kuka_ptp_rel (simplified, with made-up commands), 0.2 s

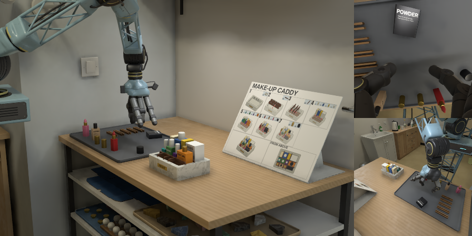R joints 37 56 61 115 -66 55 154, 645 70 92, -1 -3 -100, -7 -100 3, 62, tips 0 -44 175, 30 123 159, 0 42 178, -30 125 157. Torso joints 531. Camera -156 -1680 544, 48 85 -22, 87 -50 -1

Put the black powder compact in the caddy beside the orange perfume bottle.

PTP_REL {A1 -0.17, A2 -0.90, A3 0.53, A4 -1.18, A5 2.00, A6 0.87, A7 0.42}
GRIP(63.0)
